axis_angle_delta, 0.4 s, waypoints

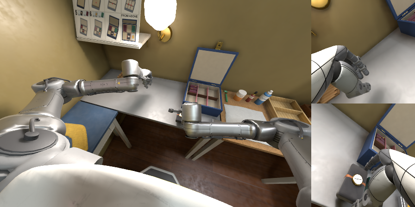R 513 -52 44, 1 -1 -100, 99 -11 1, 56, tips 10 1 134, 17 98 136, 7 48 68, -11 46 60. L 633 222 133, 10 -1 -99, -99 12 -10, 17, tips 16 -34 134, 26 -67 136, 7 -67 135, -11 -43 71. Base. Camera 128 22 604, 60 17 -78, 28 -96 0

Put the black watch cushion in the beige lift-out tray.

right position: 1.5 -0.5 7.2; rotation: -0.96 0.26 0.08 9.8; gripper: 4.1; thumb: 0.2 3.5 -0.3; index: 0.2 -3.5 -0.4; middle: 0.0 -0.1 0.0; ring: 0.0 -0.1 0.0
left position: 0.0 0.0 0.0; gripper: 1.7; thumb: 0.0 0.1 0.0; ring: 0.0 0.0 0.0
base: 0.0 0.0 0.0
